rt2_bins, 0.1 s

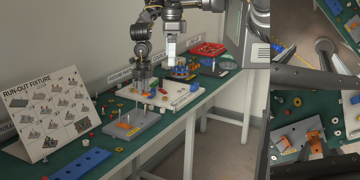R 484 -182 118, 0 -1 -100, -62 -78 1, 31. L 401 331 441, 0 0 -100, 0 -100 0, 110. Base. Camera 486 1482 781, 2 -93 -37, -100 -2 0

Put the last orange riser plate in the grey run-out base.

0 129 131 124 129 127 133 255 128 128 128 128 128 128 0 128 128 128
